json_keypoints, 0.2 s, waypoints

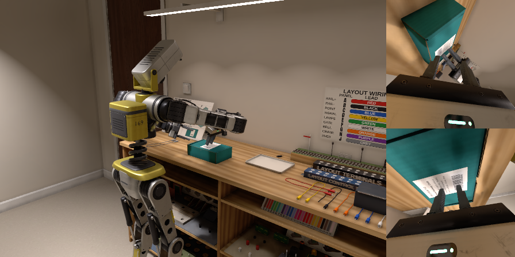R 467 -38 94, -1 42 -91, -100 -3 0, 28. L 400 63 139, 68 -63 -38, 50 1 87, 50. Base. Camera -815 -1179 647, 68 68 -26, 70 -71 -1
{"right": {"points": [468.3, -87.7, 202.7, 491.4, -36.9, 93.8, 443.3, -38.2, 93.6]}, "left": {"points": [318.1, 138.2, 184.9, 417.2, 63.5, 169.1, 382.0, 62.7, 108.3]}, "base": [0.0, 0.0, 0.000]}

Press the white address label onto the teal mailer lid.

{"right": {"points": [458.6, -87.7, 194.7, 481.4, -36.9, 85.7, 433.4, -38.2, 85.7]}, "left": {"points": [322.3, 172.4, 200.8, 421.2, 97.5, 185.1, 386.0, 96.8, 124.3]}, "base": [-0.1, -0.1, 0.000]}
